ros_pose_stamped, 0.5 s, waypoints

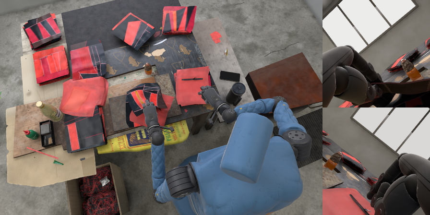R 515 -24 129, 60 15 -78, 75 21 62, 0, tips 24 44 81, 24 48 124, 6 44 75, -13 40 67. L 534 270 116, 69 1 -72, -72 0 -69, 0, tips 13 -45 123, 24 -53 125, 6 -57 124, -12 -45 119. Camera 72 316 1267, 35 -8 -93, -29 -96 -2
right_pose: {position: {x: 0.5153, y: -0.0238, z: 0.1294}, orientation: {x: 0.573, y: 0.751, z: 0.258, w: 0.205}}
right_gripper: {position: 0.0000}
right_thumb: {thumb_x: 0.0237, thumb_y: 0.0439, thumb_z: 0.0806}
right_index: {index_x: 0.0235, index_y: 0.0476, index_z: 0.1240}
right_middle: {middle_x: 0.0056, middle_y: 0.0439, middle_z: 0.0747}
right_ring: {ring_x: -0.0131, ring_y: 0.0403, ring_z: 0.0669}
left_pose: {position: {x: 0.5336, y: 0.2702, z: 0.1158}, orientation: {x: -0.658, y: 0.654, z: -0.262, w: 0.266}}
left_gripper: {position: 0.0000}
left_thumb: {thumb_x: 0.0134, thumb_y: -0.0448, thumb_z: 0.1228}
left_index: {index_x: 0.0240, index_y: -0.0531, index_z: 0.1251}
left_middle: {middle_x: 0.0056, middle_y: -0.0566, middle_z: 0.1235}
left_ring: {ring_x: -0.0124, ring_y: -0.0448, ring_z: 0.1192}

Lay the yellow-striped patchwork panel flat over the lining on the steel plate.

right_pose: {position: {x: 0.5152, y: -0.0229, z: 0.1292}, orientation: {x: 0.573, y: 0.751, z: 0.257, w: 0.206}}
right_thumb: {thumb_x: 0.0232, thumb_y: 0.0439, thumb_z: 0.0802}
right_index: {index_x: 0.0238, index_y: 0.0466, index_z: 0.1238}
right_middle: {middle_x: 0.0056, middle_y: 0.0441, middle_z: 0.0752}
right_ring: {ring_x: -0.0131, ring_y: 0.0404, ring_z: 0.0669}
left_pose: {position: {x: 0.5049, y: 0.2721, z: 0.0702}, orientation: {x: -0.656, y: 0.650, z: -0.271, w: 0.271}}
left_thumb: {thumb_x: 0.0222, thumb_y: -0.0797, thumb_z: 0.1023}
left_index: {index_x: 0.0224, index_y: -0.0303, index_z: 0.1133}
left_middle: {middle_x: 0.0056, middle_y: -0.0470, middle_z: 0.1191}
left_ring: {ring_x: -0.0124, ring_y: -0.0448, ring_z: 0.1185}
